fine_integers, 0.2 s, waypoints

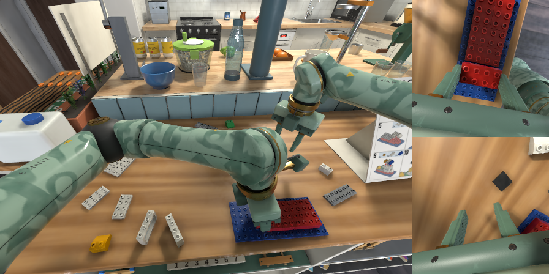R 611 -162 86, 0 1 -100, -58 -81 0, 45. L 400 -81 56, 7 -26 -96, -97 -23 -1, 62. Base. Head 10 42. Camera 213 14 437, 73 13 -67, 17 -98 0
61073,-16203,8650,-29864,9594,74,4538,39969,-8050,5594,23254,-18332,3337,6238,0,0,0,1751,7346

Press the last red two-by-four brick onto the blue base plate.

61138,-16265,8668,-29898,9519,-2,4538,39969,-8050,3394,23230,-18353,3340,5250,16,49,-7,1786,7300
